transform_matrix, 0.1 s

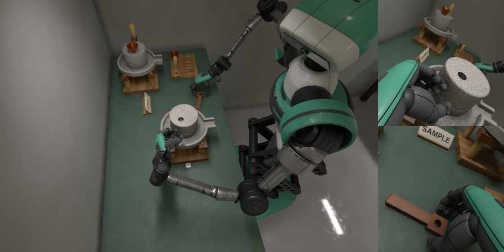R 422 -248 25, 0 14 -99, 100 0 0, 48, tips 15 15 124, 21 79 126, 4 79 125, -13 79 122, -27 81 109. L 473 145 200, -52 -71 -47, -81 59 0, 20, tips 15 -29 124, 21 -65 126, 4 -64 125, -13 -65 122, -28 -67 110. Base. Camera 354 615 976, 8 -55 -83, -99 -15 0
right matrix: -0.002 1.000 -0.001 0.422 0.990 0.002 0.138 -0.248 0.138 0.000 -0.990 0.025; gripper: 0.048; thumb: 0.015 0.015 0.124; index: 0.021 0.079 0.126; middle: 0.004 0.079 0.125; ring: -0.013 0.079 0.122; little: -0.027 0.081 0.109
left matrix: -0.276 -0.809 -0.520 0.473 -0.384 0.588 -0.712 0.145 0.881 0.003 -0.473 0.200; gripper: 0.020; thumb: 0.015 -0.029 0.124; index: 0.021 -0.065 0.126; middle: 0.004 -0.064 0.125; ring: -0.013 -0.065 0.122; little: -0.028 -0.067 0.110
base: 0.000 0.000 0.000

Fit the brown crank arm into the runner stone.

right matrix: -0.001 1.000 0.000 0.422 0.990 0.001 0.138 -0.248 0.138 0.000 -0.990 0.017; gripper: 0.049; thumb: 0.016 0.015 0.124; index: 0.021 0.079 0.125
left index: 0.021 -0.064 0.126; middle: 0.004 -0.065 0.125; little: -0.027 -0.067 0.109
